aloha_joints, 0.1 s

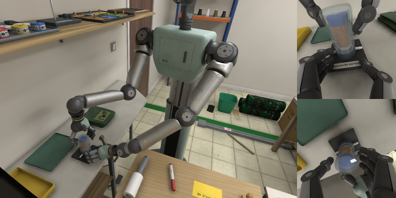R joints 32 -7 30 73 -67 -113 -131, 590 -273 117, -1 0 -100, -99 13 1, 66, tips 0 -43 145, 23 41 147, 0 41 146, -23 41 146. L joints 41 -3 -70 38 -25 13 101, 577 -223 35, 23 -85 -47, -97 -14 -22, 66, tips 0 42 144, 23 -41 146, 0 -41 146, -23 -41 147. Torso joints 892. Base. Camera 937 374 827, -70 -46 -54, -58 82 6
[0.724, -0.061, -1.224, 0.663, -0.434, 0.231, 1.755, 0.52, 0.000, 0.042, 0.144, 0.023, -0.041, 0.146, 0.000, -0.041, 0.146, -0.023, -0.041, 0.147, 0.560, -0.127, 0.521, 1.280, -1.161, -1.969, -2.281, 0.53, 0.000, -0.043, 0.145, 0.023, 0.041, 0.147, 0.000, 0.041, 0.146, -0.023, 0.041, 0.146, 0.892, 0.000, 0.000, 0.000]

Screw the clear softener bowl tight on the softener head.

[0.726, -0.068, -1.226, 0.643, -0.439, 0.240, 1.758, 0.52, 0.000, 0.042, 0.145, 0.023, -0.041, 0.147, 0.000, -0.041, 0.147, -0.023, -0.039, 0.147, 0.552, -0.119, 0.498, 1.283, -1.125, -1.956, -2.458, 0.53, 0.000, -0.043, 0.145, 0.023, 0.041, 0.147, 0.000, 0.042, 0.146, -0.023, 0.041, 0.146, 0.893, 0.000, 0.000, 0.000]
